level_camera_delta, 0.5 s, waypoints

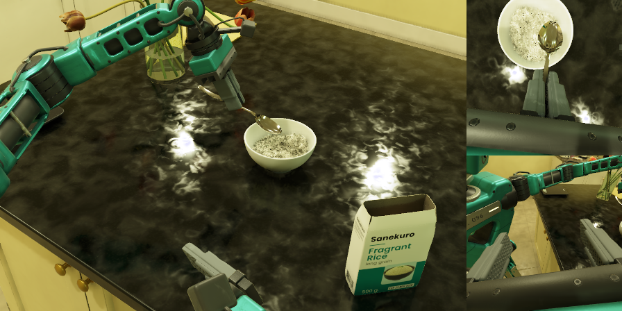R -72 410 323, -59 24 77, 71 -28 64, 94. L 3 560 918, 41 91 -7, -34 8 -94, 7. Camera 716, 0 60 80, 100 0 0

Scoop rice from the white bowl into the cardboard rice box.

R500500500 L486514526493497504493
